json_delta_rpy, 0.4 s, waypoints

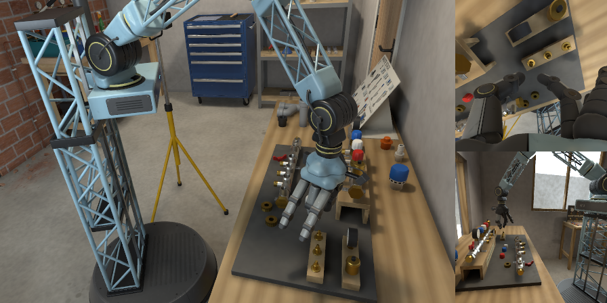R 600 -499 146, 0 0 -100, -81 -59 0, 23, tips 0 -24 176, 30 125 157, 0 22 178, -30 125 157. Base. Camera 303 -1137 733, 8 86 -51, 99 -13 -7

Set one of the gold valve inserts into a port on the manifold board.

{"arm": {"position": {"x": -2.0, "y": -0.5, "z": -58.6}, "thumb": {"thumb_x": 0.0, "thumb_y": -0.6, "thumb_z": -0.3}, "index": {"index_x": 0.0, "index_y": 0.8, "index_z": 0.2}, "middle": {"middle_x": 0.0, "middle_y": -0.6, "middle_z": 0.1}, "ring": {"ring_x": 0.0, "ring_y": 0.8, "ring_z": 0.2}}}
